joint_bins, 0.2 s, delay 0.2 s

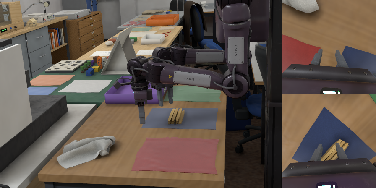R joints -8 2 -26 109 -3 -102 77, 360 -66 57, -4 0 -100, -74 -67 2, 40. L joints -5 -3 -4 107 -16 -103 32, 419 168 68, 0 0 -100, 22 -97 0, 40. Torso joints 838. Base. Camera 94 1630 618, 21 -93 -29, -98 -20 -7

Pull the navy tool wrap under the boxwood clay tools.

131 123 139 123 117 128 102 93 135 127 115 115 127 129 130 93 128 128 128 128
